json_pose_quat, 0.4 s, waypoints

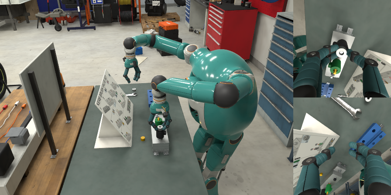R 419 -297 178, 0 1 -100, -93 -37 0, 34, tips 0 -26 145, 12 25 147, -12 25 147. L 417 178 132, 0 -1 -100, 100 -6 0, 18, tips 0 18 145, 12 -17 146, -12 -17 147. Base. Camera 755 1065 830, -26 -83 -49, -95 32 -4
{"right": {"position": [0.419, -0.297, 0.178], "rotation": [0.003, -0.829, 0.560, 0.003], "gripper": 0.034, "thumb": [0.000, -0.026, 0.145], "index": [0.012, 0.025, 0.147], "middle": [-0.012, 0.025, 0.147]}, "left": {"position": [0.417, 0.178, 0.132], "rotation": [0.004, 0.729, 0.684, -0.006], "gripper": 0.018, "thumb": [0.000, 0.018, 0.145], "index": [0.012, -0.017, 0.146], "middle": [-0.012, -0.017, 0.147]}, "base": [0.000, 0.000, 0.000]}

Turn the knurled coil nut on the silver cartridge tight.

{"right": {"gripper": 0.033, "thumb": [0.000, -0.026, 0.146], "middle": [-0.012, 0.024, 0.147]}, "left": {"position": [0.416, 0.177, 0.132], "rotation": [0.003, 0.960, 0.280, -0.003], "gripper": 0.002, "thumb": [0.000, 0.005, 0.140], "index": [0.012, -0.007, 0.143], "middle": [-0.012, -0.007, 0.143]}}
